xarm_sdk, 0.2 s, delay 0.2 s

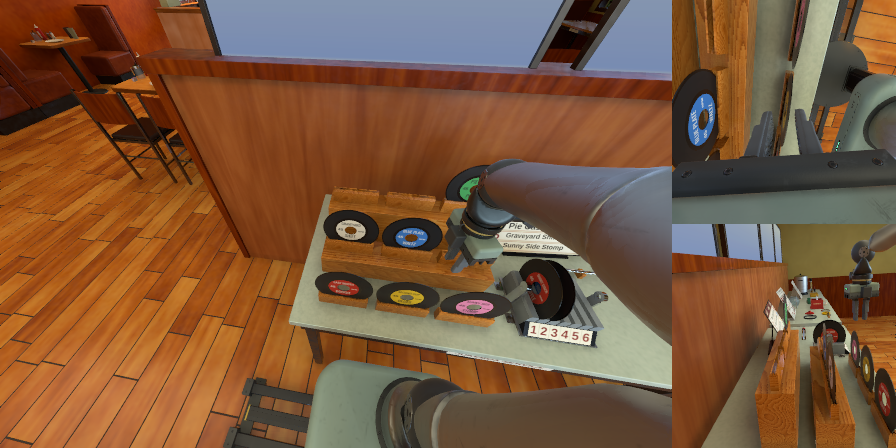R 334 -65 281, 0 -1 -100, -97 -23 0, 24. Base. Camera 10 162 727, 66 10 -74, 15 -99 0
arm.set_servo_cartesian([334.1, -65.5, 281.5, 179.9, -0.6, -77.0])
arm.set_gripper_position(188)
base.move(0.0, 0.0, 0.0)

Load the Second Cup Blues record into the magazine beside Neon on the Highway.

arm.set_servo_cartesian([322.7, -8.4, 240.6, 180.2, -0.2, -89.6])
